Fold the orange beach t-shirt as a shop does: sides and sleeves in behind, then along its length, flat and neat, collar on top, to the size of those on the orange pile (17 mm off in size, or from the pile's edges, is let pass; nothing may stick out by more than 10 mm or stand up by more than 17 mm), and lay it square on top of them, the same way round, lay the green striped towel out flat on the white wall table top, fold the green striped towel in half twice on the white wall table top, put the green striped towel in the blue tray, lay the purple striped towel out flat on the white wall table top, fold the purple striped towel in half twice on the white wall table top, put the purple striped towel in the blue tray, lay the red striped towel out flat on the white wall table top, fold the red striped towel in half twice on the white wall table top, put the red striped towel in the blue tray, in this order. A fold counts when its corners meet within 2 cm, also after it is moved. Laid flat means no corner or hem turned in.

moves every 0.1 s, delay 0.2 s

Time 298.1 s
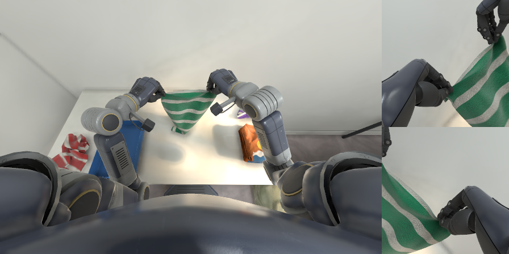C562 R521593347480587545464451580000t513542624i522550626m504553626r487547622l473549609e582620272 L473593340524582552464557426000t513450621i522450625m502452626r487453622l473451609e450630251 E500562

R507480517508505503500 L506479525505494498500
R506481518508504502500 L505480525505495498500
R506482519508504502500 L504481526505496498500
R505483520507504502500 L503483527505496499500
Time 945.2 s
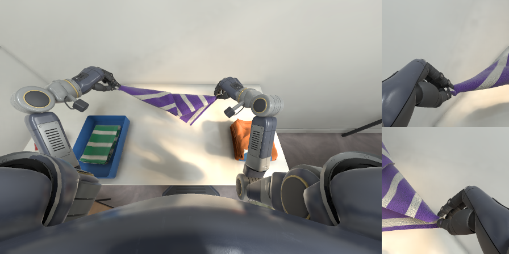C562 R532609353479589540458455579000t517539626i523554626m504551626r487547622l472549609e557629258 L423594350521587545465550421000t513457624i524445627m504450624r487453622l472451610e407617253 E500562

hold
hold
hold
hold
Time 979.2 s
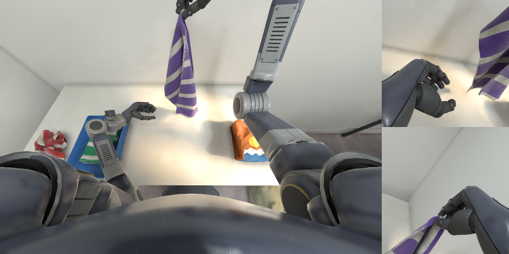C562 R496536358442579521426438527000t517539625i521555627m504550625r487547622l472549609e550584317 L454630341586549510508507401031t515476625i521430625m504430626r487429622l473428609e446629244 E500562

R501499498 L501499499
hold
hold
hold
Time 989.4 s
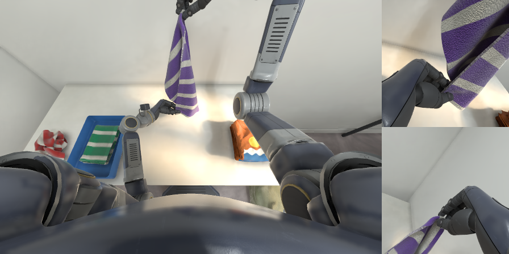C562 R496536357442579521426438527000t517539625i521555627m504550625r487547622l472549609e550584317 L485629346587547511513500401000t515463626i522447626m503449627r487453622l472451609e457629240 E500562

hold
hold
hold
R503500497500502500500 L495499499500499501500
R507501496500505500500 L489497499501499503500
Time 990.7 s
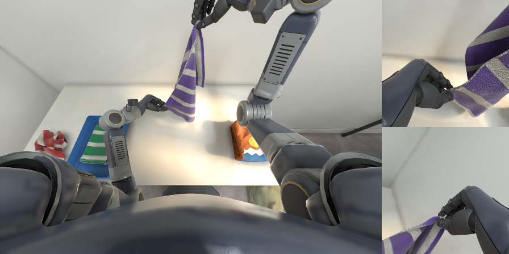C562 R507542354452580536436440549000t516539625i521555626m504550626r487547622l472549609e555591314 L467623346574565516515507401000t515463626i522447626m503449627r487453622l472451609e447629244 E500562

R516515494499513499500 L477483500504500513500e471496507
R516517494499513499500 L477481500505500513500e470495508
R515519494499513499500 L478480500506499513500e473495507
R515521494499513499500 L480479500506499513500e476494507
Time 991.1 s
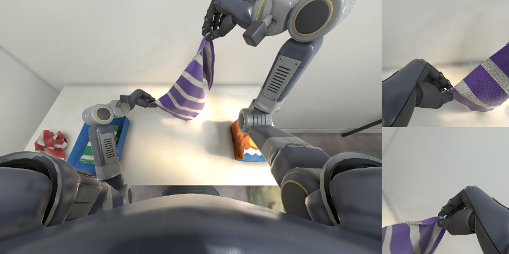C562 R515548352462581544447442562000t516539625i521554626m504550626r487547622l472549609e557597310 L456617347560577520513516402000t515463626i522447626m503449627r487453622l472451609e436628247 E500562

R514522494499512499500 L481478500507500514500e477493508
R512522494499512499500 L483478499507500514500e479493507
R510522494499512499500 L485478498507500513500
R509523495499512499500 L486478498508501512500
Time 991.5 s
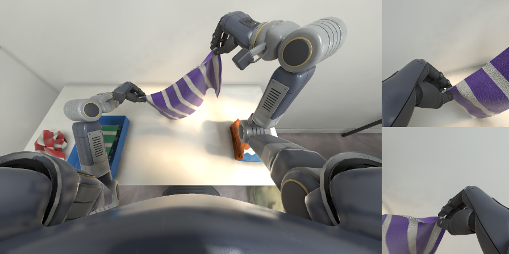C562 R521558350472582549459443572000t516539625i521554626m504551626r487547622l472549609e559605303 L447608347543586529509528404000t515463626i522447626m503449627r487453622l472451609e425626250 E500562

R507524495499511499500 L487478498508501512500
R506525495499510499500 L488477498508501512500
R506526496499510499500 L490477498508502512500
R506527496498510500500 L491477498508502512500
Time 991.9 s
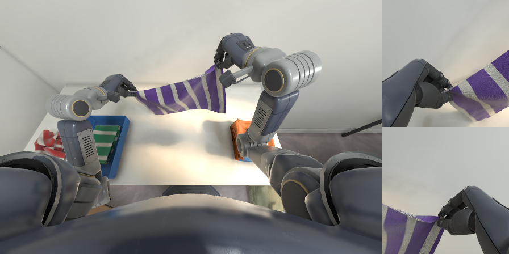C562 R525568349481583552472445578000t516539625i521554626m504551626r487547622l472549609e559614294 L440599347526588539502540408000t515462626i522446626m503449627r487453622l472451609e418623253 E500562

R505525496499510500500 L492478498508501511500
R503523496499508499500 L494480498507501509500
R502519497499506500500 L496484498506502507500e488492502
R501513498500504500500 L498488499504502505500e490494501
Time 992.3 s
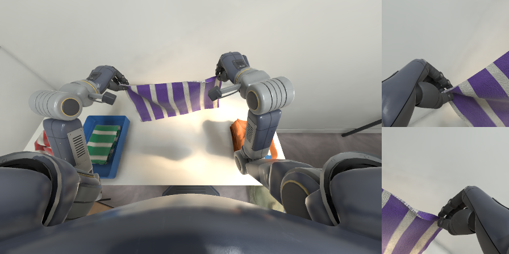C562 R528580348490584553484446583000t515539625i521554626m504551626r487547622l472549609e557622281 L435589347512587548492549413000t515462626i522446626m503449627r487453622l472451609e411619255 E500562

R501506499500502500500 L499494499e496497501
L501498499501500501500e500499500
R501500499
hold
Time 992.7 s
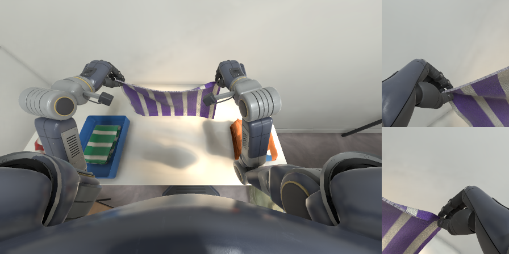C562 R528585347493585553488447584000t515539625i521554626m504551626r487547622l472549609e557625273 L434585347508585552488553416000t515462626i522446626m503448627r487453622l472451609e408617255 E500562

hold
hold
hold
hold
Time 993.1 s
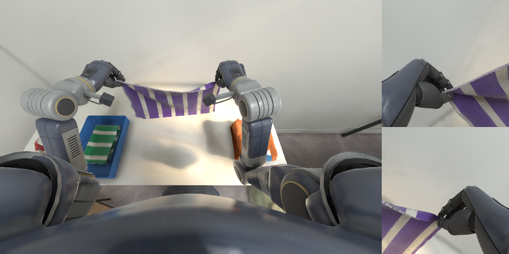C562 R528585347493585552488447584000t515539625i521554626m504551626r487547622l472549609e556625273 L434585347508585553488553416000t515462626i522446626m503448627r487453622l472451609e408617255 E500562

hold
hold
hold
hold
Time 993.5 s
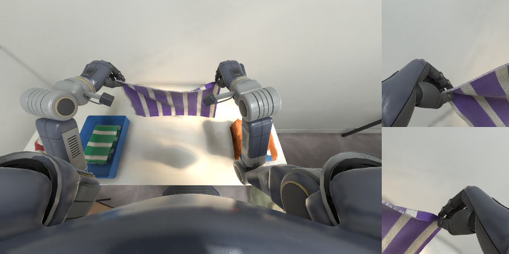C562 R528585347493585552488447584000t515539625i521554626m504551626r487547622l472549609e557625273 L434585347508585553488553416000t515462626i522446626m503448627r487453622l472451609e408617255 E500562

hold
hold
hold
hold
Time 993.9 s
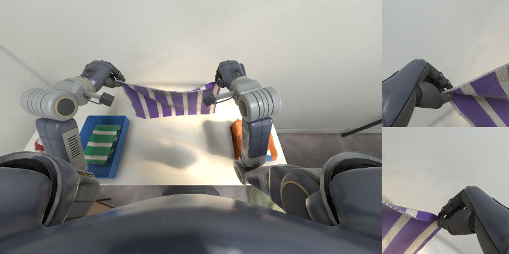C562 R528585347493585552488447584000t515539625i521554626m504551626r487547622l472549609e557625273 L434585347508585553488553416000t515462626i522446626m503448627r487453622l472451609e408617255 E500562

hold
hold
hold
hold
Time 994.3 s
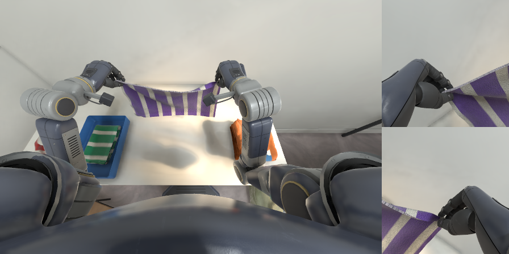C562 R528585347493585552488447584000t515539625i521554626m504551626r487547622l472549609e557625273 L434585347508585553488553416000t515462626i522446626m503448627r487453622l472451609e408617255 E500562

hold
hold
hold
hold
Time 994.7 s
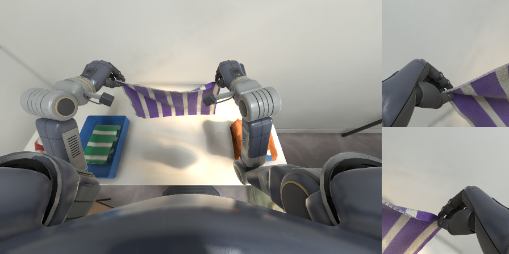C562 R528585347493585552488447584000t515539625i521554626m504551626r487547622l472549609e557625273 L434585347508585553488553416000t515462626i522446626m503448627r487453622l472451609e408617255 E500562

hold
hold
hold
hold
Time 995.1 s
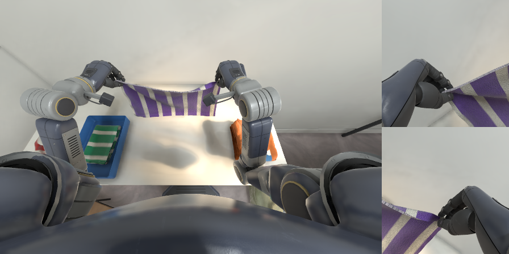C562 R528585347493585552488447584000t515539625i521554626m504551626r487547622l472549609e557625273 L434585347508585553488553416000t515462626i522446626m503448627r487453622l472451609e408617255 E500562

R501500500 L501499500 B499500500
R502500502 L501499501 B498501500
R502499502 L501499502 B497501500
R502499503 L502499503 B496502500
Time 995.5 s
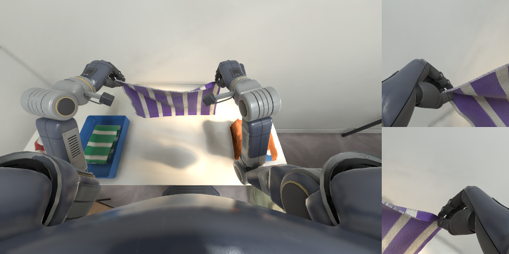C562 R528585348493585552488447584000t515539625i521554626m504551626r487547622l472549609e557625273 L434585348508585553488553416000t515462626i522446626m503448627r487453622l472451609e408617255 E500562

R502499504 L502499504 B494502500
R503499505 L503499505 B493502500
R503499505 L503499505 B493502500
R504499507 L504499506 B493503500
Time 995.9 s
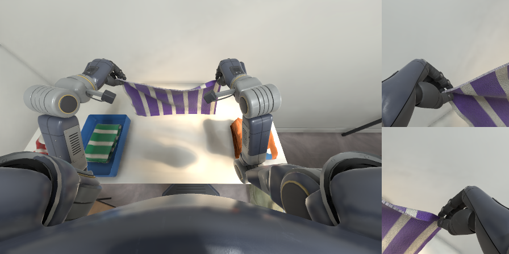C562 R529585350493585552488447584000t515539625i521554626m504551626r487547622l472549609e557625274 L435585350508585553488553416000t515462626i522446626m503448627r487453622l472451609e407616257 E500562

R505500509 L504499508 B491504500
R504500509 L504500509 B490504500
R504499508 L503499509 B490504500
R504498509 L504499509 B489504500
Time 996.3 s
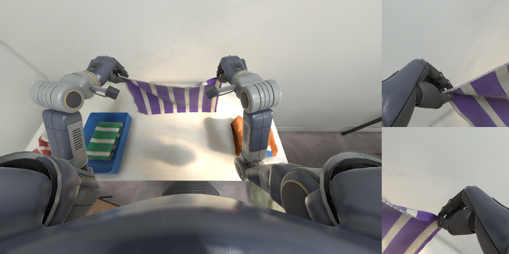C562 R530585354493585552488447584000t515539625i521554626m504551626r487547622l472549609e557624276 L436585353508585552487553416000t515462626i522446626m503448627r487453622l472451609e406615260 E500562

R505499511 L506499511 B488504499
R506500512 L506499512 B487505499
R506500512 L505499512 B487505500
R505499512 L505499512 B486505500
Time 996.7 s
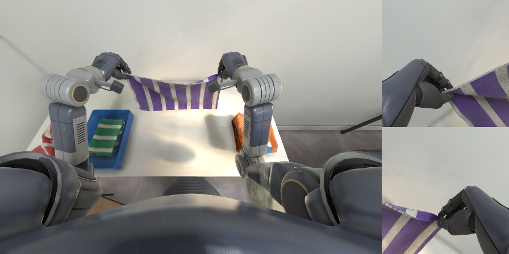C562 R532585358493585552488447584000t515539625i521554626m504551626r487547622l472549609e558623278 L438585359508585553488553416000t515462626i522446626m503448627r487453622l472451609e406614264 E500562

R505499513 L505499512 B486505500
R506499514 L506499513 B485506500
R506499514 L506499514 B485506500
R506499514 L506499514 B485506500
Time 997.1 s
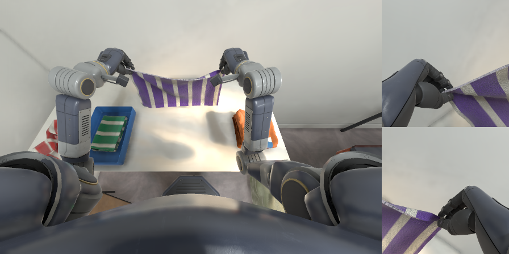C562 R534585365493585552488447584000t515539625i521554626m504551626r487547622l472549609e559622281 L440585365508585553488553416000t515462626i522446626m503448627r487453622l472451609e405612269 E500562

R507500514 L506499514e498493512 B485506500
R507499515 L506499515e498492513 B484506499
R506499515 L506499514500499500500e500493513 B484506499
R506499514 L507499514 B484506500
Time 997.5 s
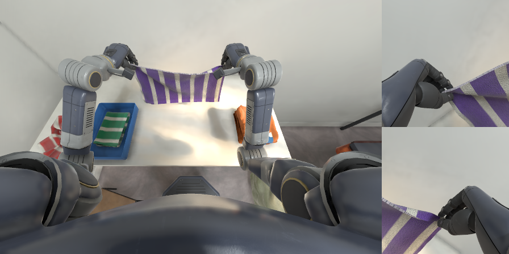C562 R537585372493585552488447584000t515539625i521554626m504551626r487547622l472549609e560620284 L442585371508585552488553416000t515462626i522446626m503448627r487453622l472451609e405609274 E500562

R506499514 L507499514 B484506500
R506500515 L506499514 B484506500
R507499515 L505499514 B484506500
R506499514 L505499514 B485505500
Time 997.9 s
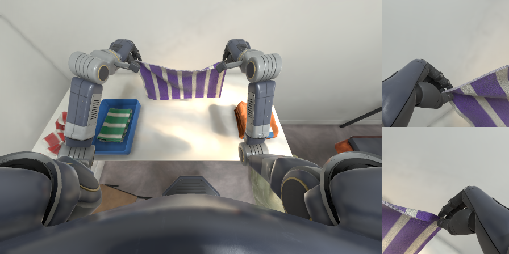C562 R539585379492585552488447584000t515539625i521554626m504551626r487547622l472549609e561618287 L445585378507585552488553416000t515462626i522446626m503448627r487453622l472451609e405607280 E500562

R506499513 L506499514 B485505500
R506500513 L507499514 B485506500
R506499513 L506499513 B486506499
R504498512 L504499512 B487505499
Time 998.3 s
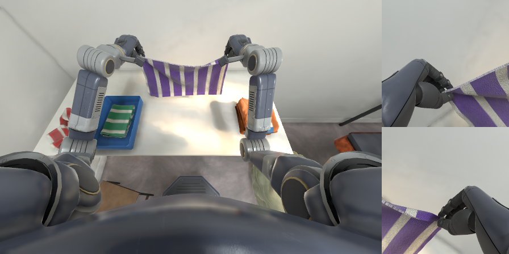C562 R541585385492585552488447584000t515539625i521554626m504551626r487547622l472549609e562616290 L447585385507585552488553416000t515462626i522446626m503448627r487453622l472451609e406604285 E500562

R505500512 L504500512 B487505500
R506500512 L505499511 B487505500
R505499511 L505498510 B488504500
R504498510e505495506 L504499509 B489504500
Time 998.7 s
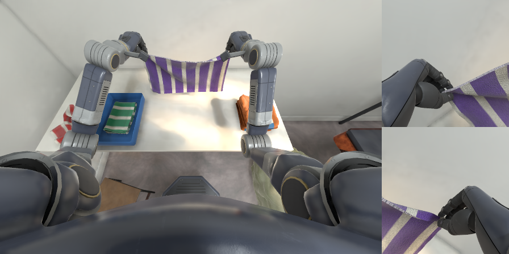C562 R543585391492585552488447584000t515539625i521554626m504551626r487547622l472549609e563614293 L449585391507585552488553416000t515462626i522446626m503448627r487453622l472451609e408602289 E500562

R504499509 L505500509 B489504500
R504500508 L504499509e500493507 B490504500
R503499507 L503498507 B491503500
R503499507 L503499506 B492503500
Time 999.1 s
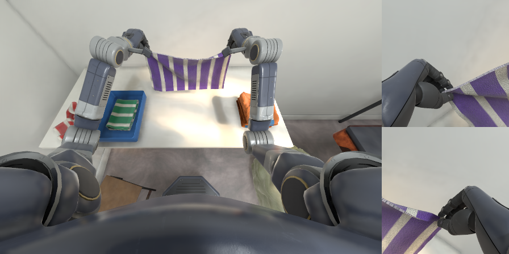C562 R545585396492585552488447584000t515539625i521554626m504551626r487547622l472549609e564612296 L451585396507585552488553416000t515462626i522446626m503448627r487453622l472451609e409600292 E500562

R503500506 L504500506 B493503500
R503499505 L502499505 B494502500
R502499504 L502499504 B495502500
R502499503 L502499503 B496502500
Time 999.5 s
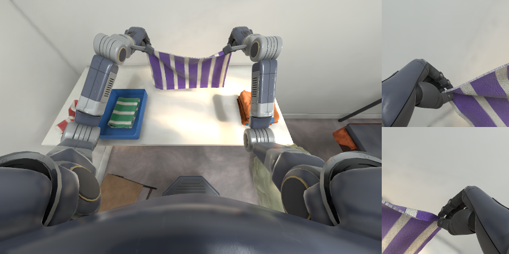C562 R546585400492585552488447584000t515539625i521554626m504551626r487547622l472549609e564610297 L452585399507585552488553416000t515462626i522446626m503448627r487453622l472451609e409598294 E500562

R502499502 L501499502 B497501500
B498500500
R501500500 L501499500
hold
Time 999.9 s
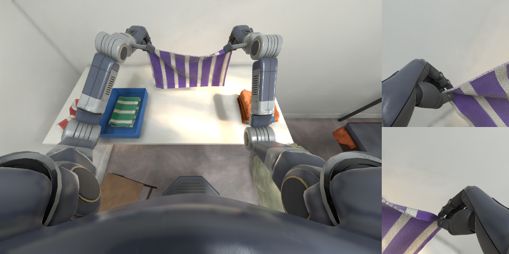C562 R547585401492585552488447584000t515539625i521554626m504551626r487547622l472549609e565609298 L453585401507585552488553416000t515462626i522446626m503448627r487453622l472451609e410597295 E500562

hold
hold
L500499498
hold
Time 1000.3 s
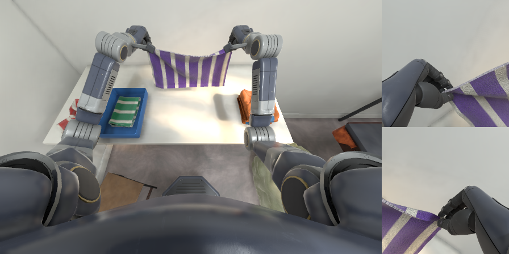C562 R547585402492585552488447584000t515539625i521554626m504551626r487547622l472549609e565609298 L453585401507585552488553416000t515462626i522446626m503448627r487453622l472451609e410597295 E500562

hold
hold
hold
hold
hold
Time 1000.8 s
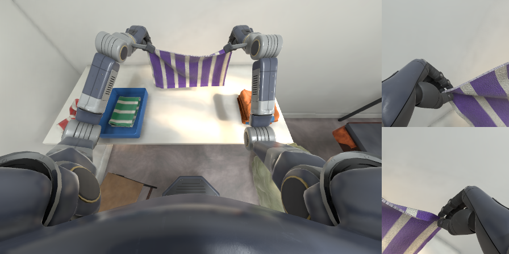C562 R547585402492585552488447584000t515539625i521554626m504551626r487547622l472549609e565609298 L453585401507585553488553416000t515462626i522446626m503448627r487453622l472451609e410597295 E500562

hold
hold
hold
hold
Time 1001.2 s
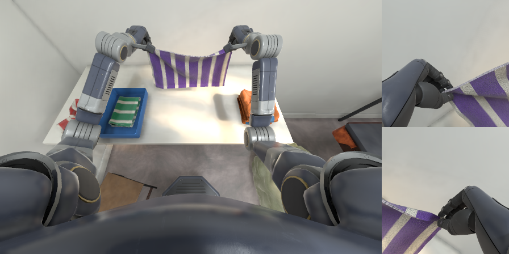C562 R547585402492585552488447584000t515539625i521554626m504551626r487547622l472549609e565609298 L453585401507585552488553416000t515462626i522446626m503448627r487453622l472451609e410597295 E500562

hold
hold
hold
Le505503501
Le513509502
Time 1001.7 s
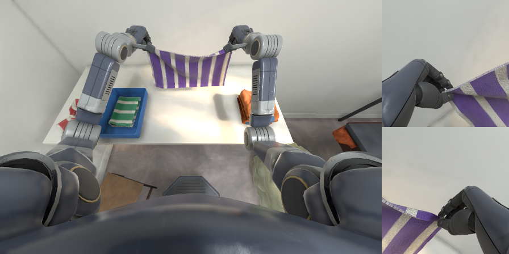C562 R547585402492585552488447584000t515539625i521554626m504551626r487547622l472549609e565609298 L453585401507585553488553416000t515462626i522446626m503448627r487453622l472451609e410597295 E500562

L501499499e520514502
Le523514502
Le523513502
Le523512502
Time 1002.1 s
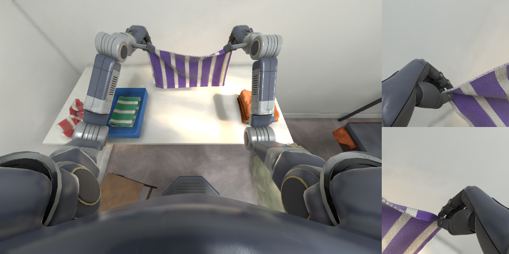C562 R547585402492585552488447584000t515539625i521554626m504551626r487547622l472549609e565609298 L453585401508585553488553416000t515462626i522446626m503448627r487453622l472451609e415601296 E500562

R500500499 L500500499e521510502
R501504500 L499504500e514507500
R503510500 L499510501500499500500
R504516501500501500500 L499516502
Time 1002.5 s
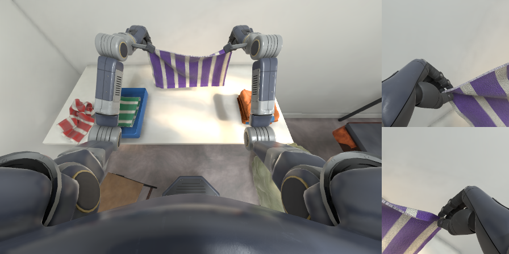C562 R547585402492585553488447584000t515539625i521554626m504551626r487547622l472549609e565609298 L453585401507585552488553416000t515462626i522446626m503448627r487453622l472451609e424606296 E500562

R504519500500502500500 L499521501500499500500
R502522497 L499523497500498500500
R501523493500501500500 L499523493
R501523485500501500500 L500522486501499500500
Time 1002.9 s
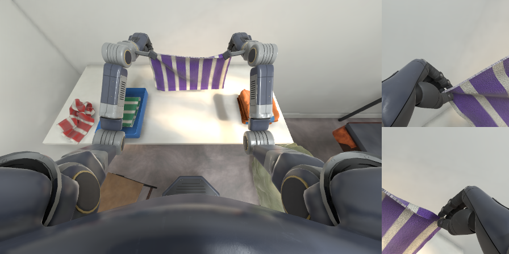C562 R548593402493585552489447584000t515539625i521554626m504551626r487547622l472549609e564612295 L452593402507585552490553416000t515462626i522446626m503448627r487453622l472451609e427609294 E500562

R500521479501502500500 L500521479
R500520477 L500520476500499500500
R500520478500501500500 L500519478
R501520479 L500520479499499500500
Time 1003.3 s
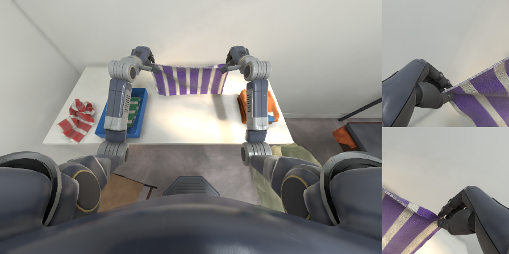C562 R548603396494585553491447584000t515539625i521554626m504551626r487547622l472549609e563619286 L452603395506585553491553416000t515462626i523446626m503448627r487453622l472451609e429616285 E500562

R500519479499500500500 L501520478
R500519478 L501519478499499501500
R500518477499501500500 L500518478
R500518477499501500500 L500518477499499500500
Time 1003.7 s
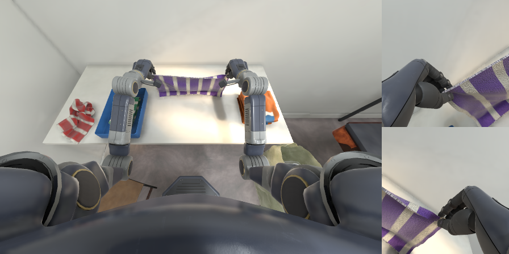C562 R549612387495585552492447585000t515539625i521554626m504551626r487547622l472549609e561624274 L452612386505585552492553415000t515462626i523446626m503448627r487453622l472451609e433623274 E500562

R500519478499501500500 L499519477
R500519478499501500500 L500519478499500500500
R500519478498500500500 L500519479498500500500
R501519479 L500519479
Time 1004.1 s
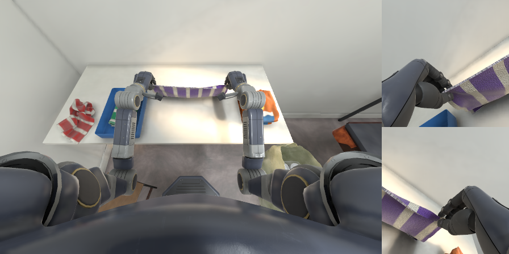C562 R549621377495586552493448585000t515539625i521554626m504551626r487547622l472549609e558628263 L452621377504586552493552415000t515462626i523446626m503448627r487453622l472451609e438627262 E500562

R501519479499501500500 L500519478499499500500
R500520478499501500500 L500519478
R500519478 L500519478499499500500
R500519478498500500500 L500519478498500500500
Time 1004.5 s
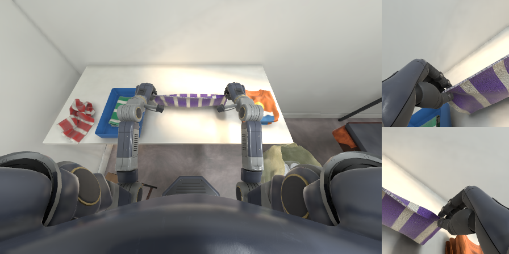C562 R549629368496587550493450586000t515539625i521554626m504551626r487547622l472549609e556629251 L452629368503587550494550414000t515462626i523446626m503448627r487453622l472451609e444629250 E500562

R500519478498501499500 L500519478498500500500
R500519479 L499519479
R500519479499501500500 L500519479499499500500
R501519478 L500519478498499500500
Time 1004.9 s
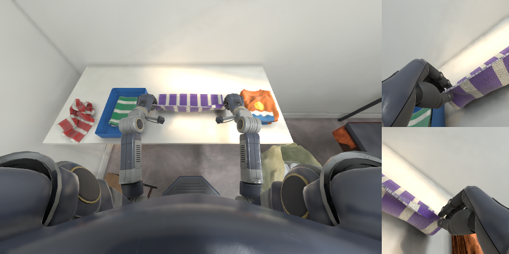C562 R549638359497588548494452587000t515539625i521554626m504551626r487547622l472549609e552629239 L452638359503588548494548412000t515462626i523446626m503449627r487453622l472451609e452629239 E500562

R501519477498500500500 L500519477
R500518477498500500500 L500518477499500500500
R500517478498501500500 L500517477498499500500e516490479
R500517477 L500517477e515490480
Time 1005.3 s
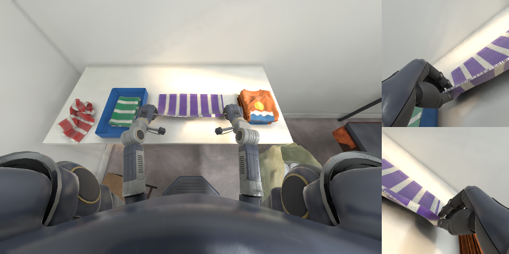C562 R549647349497589546494454588000t515539625i521554626m504551626r487547622l472549609e549627228 L452647349503589546495546412000t515462626i523446626m503449627r487453622l472451609e459626229 E500562

R500516476498501500500 L499516477498499501500
R500514477498501500500 L500514477498499501500
R500511480498501500500 L500511479498499500500
R500508484 L500509484e498493486
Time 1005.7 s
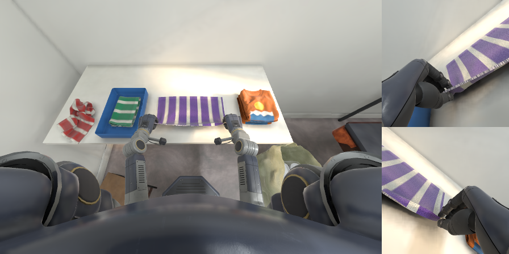C562 R549654340498590544496456590000t515539625i521554626m504551626r487547622l472549609e547623218 L452654339501590544496544410000t515462626i523446626m503449627r487453622l472451609e465622220 E500562

R500506488499501500500 L499506488499500500500
R500503493
L500501498
hold
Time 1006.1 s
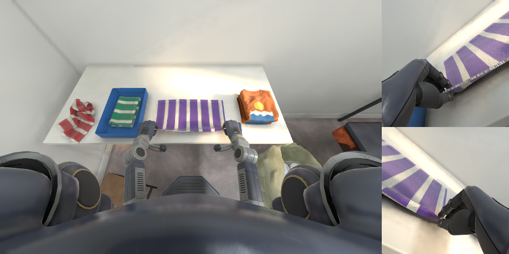C562 R549658333498591542497458591000t515539625i521554626m504551626r487547622l472549609e546620212 L452658333501591542497542410000t515462626i523446626m503449627r487453622l472451609e466619213 E500562

hold
hold
hold
R499500500
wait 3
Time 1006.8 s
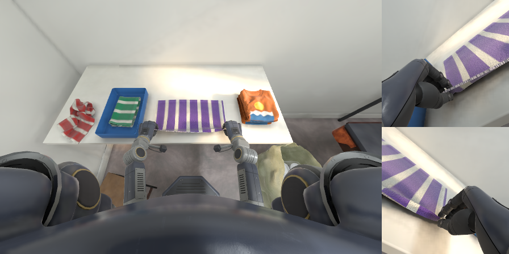C562 R549658333498591542497458591000t515539625i521554626m504551626r487547622l472549609e546619211 L452658333501591542497542409000t515462626i523446626m503449627r487453622l472451609e466619213 E500562

Rt501518493i499490496m501496497r500503500l499502500 Lt501480493i498509496m501507496r500498500l500498500
Rt500504497i500502499m500506499r500508500l498508501 Lt501495497i498498499m501496498r500492500l498491501
Rt500488499i500516501m500517500r499524502l499520501 Lt500511499i499486500m501487500r499482500l499481501
Rt500482499i500516500m500514500r500519501l500521500 Lt500517499i499483499m501485499r500481500l500480500
Rt500482500i500515499m500515500r501511499l501513499 Lt500517500i500485499m500487498r501488500
